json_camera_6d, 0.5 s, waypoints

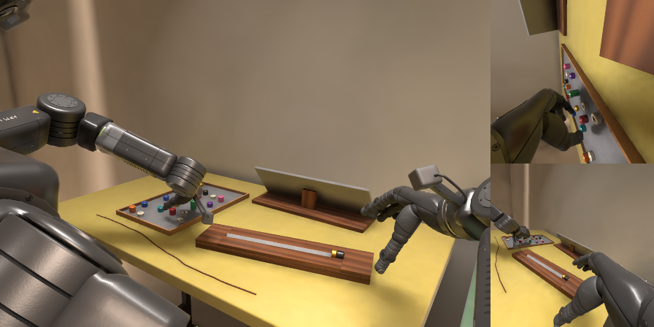R 212 119 588, -45 69 56, 12 -58 80, 96, tips 15 -12 123, 21 106 124, 4 106 125, -13 107 122, -28 104 102. L -194 109 981, -67 47 58, -54 23 -81, 22, tips 15 -21 124, 15 -73 125, 7 -44 74, -10 -40 66, -21 -39 60. Base. Camera 407, 0 -96 -27
{"right": {"position": [0.212, 0.119, 0.588], "rotation": [-0.883, -0.432, -0.185, 0.117, -0.583, 0.804], "gripper": 0.096, "thumb": [0.015, -0.012, 0.123], "index": [0.021, 0.106, 0.124], "middle": [0.004, 0.106, 0.125], "ring": [-0.013, 0.107, 0.122], "little": [-0.028, 0.104, 0.102]}, "left": {"position": [-0.194, 0.109, 0.981], "rotation": [0.511, 0.854, -0.101, -0.539, 0.226, -0.811], "gripper": 0.022, "thumb": [0.015, -0.021, 0.124], "index": [0.015, -0.073, 0.125], "middle": [0.007, -0.044, 0.074], "ring": [-0.010, -0.040, 0.066], "little": [-0.021, -0.039, 0.060]}, "base": [0.000, 0.000, 0.000]}

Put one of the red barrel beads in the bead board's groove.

{"right": {"position": [0.212, 0.119, 0.588], "rotation": [-0.883, -0.432, -0.184, 0.117, -0.582, 0.804], "gripper": 0.096, "thumb": [0.015, -0.012, 0.123], "index": [0.021, 0.106, 0.124], "middle": [0.004, 0.106, 0.125], "ring": [-0.013, 0.107, 0.122], "little": [-0.028, 0.104, 0.102]}, "left": {"position": [-0.195, 0.129, 0.986], "rotation": [0.511, 0.854, -0.101, -0.539, 0.226, -0.812], "gripper": 0.011, "thumb": [0.015, -0.029, 0.124], "index": [0.015, -0.066, 0.125], "middle": [0.007, -0.044, 0.074], "ring": [-0.010, -0.040, 0.066], "little": [-0.021, -0.039, 0.060]}, "base": [0.000, 0.000, 0.000]}
